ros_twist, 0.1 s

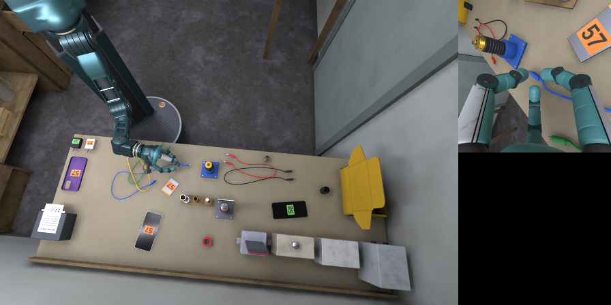R 610 -11 63, 64 43 -64, -51 -38 -77, 22, tips 0 -19 153, 17 10 153, -17 10 152. Base. Camera 957 4 1072, -22 20 -95, 64 77 1

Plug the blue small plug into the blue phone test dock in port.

twist: {linear: {x: -0.014, y: -0.133, z: 0.023}, angular: {x: -0.26, y: 0.21, z: 0.63}}
gripper: {position: 0.023}
thumb: {thumb_x: 0.000, thumb_y: 0.000, thumb_z: 0.000}
index: {index_x: 0.000, index_y: 0.000, index_z: 0.000}
middle: {middle_x: 0.000, middle_y: 0.000, middle_z: 0.000}
cmd_vel: {linear: {x: 0.000, y: 0.000}, angular: {z: 0.00}}
